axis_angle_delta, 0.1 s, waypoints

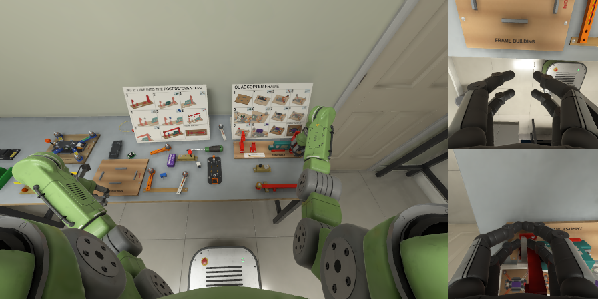R 582 -402 49, 4 -1 -100, 1 100 -1, 0, tips 18 -7 142, 18 5 142, -18 11 146, -18 -11 147. L 339 490 100, 0 0 -100, 0 -100 0, 30, tips 18 23 147, 18 -23 147, -18 -23 147, -18 23 147. Base. Head -2 54. Camera 107 -2 737, 59 -2 -81, -3 -100 0

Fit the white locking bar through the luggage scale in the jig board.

right gripper: 3.0; thumb: 0.0 -1.6 0.3; index: 0.0 1.8 0.5; middle: 0.0 0.7 0.0; ring: 0.0 -0.8 0.0
left position: 0.1 0.1 -0.1; gripper: 3.0; thumb: 0.0 0.0 0.0; index: 0.0 0.0 0.0; middle: 0.0 0.0 0.0; ring: 0.0 0.0 0.0
base: 0.0 0.0 0.1
head: 0.2 0.0
